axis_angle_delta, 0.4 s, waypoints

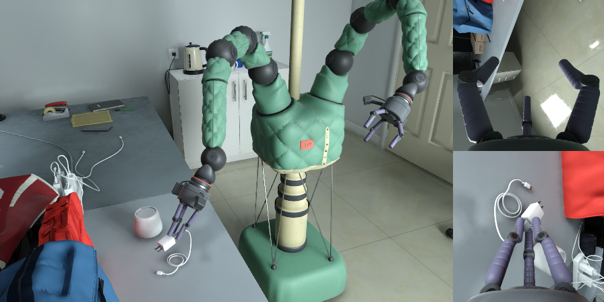R 516 -681 65, 30 -62 -73, 31 -66 69, 17. L 514 -14 246, 20 -76 -62, -84 20 -51, 102. Camera 1387 -810 715, -86 29 -42, 34 94 -3

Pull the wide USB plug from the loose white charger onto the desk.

right position: -0.2 2.2 2.1; rotation: 0.32 0.07 0.95 28.8; gripper: 0.0
left position: -1.7 -9.6 -2.4; rotation: 0.59 -0.54 -0.60 29.6
